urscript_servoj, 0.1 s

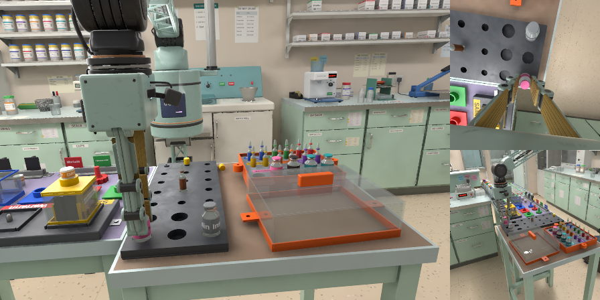R joints -1 79 35 0 66 -88, 1122 20 61, 0 -1 -100, 100 -1 0, 31. Torso joints 264. Base. Camera 1572 137 306, -96 8 -29, 9 100 -3
servoj([-0.0201, 1.3781, 0.6178, -0.0059, 1.1482, -1.5395])
rq_move(210)
set_torso([0.264])
set_base([0.000, 0.000, 0.0000])

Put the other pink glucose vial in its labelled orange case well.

servoj([-0.0201, 1.3715, 0.6233, -0.0059, 1.1486, -1.5395])
rq_move(216)
